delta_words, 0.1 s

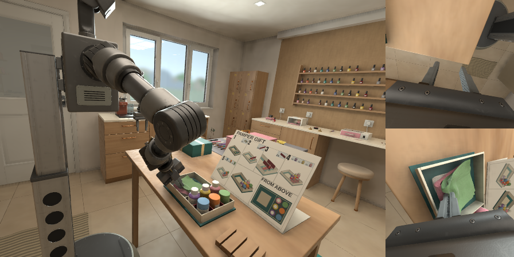R -23 428 706, 46 82 33, 67 -57 47, 3. L -336 304 1188, 0 100 0, -82 0 -58, 49. Base. Camera 466, 2 22 97, 100 -8 0

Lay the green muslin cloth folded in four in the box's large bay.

R right 1 near 2 cw 3 close 3 L right 0 B500500500
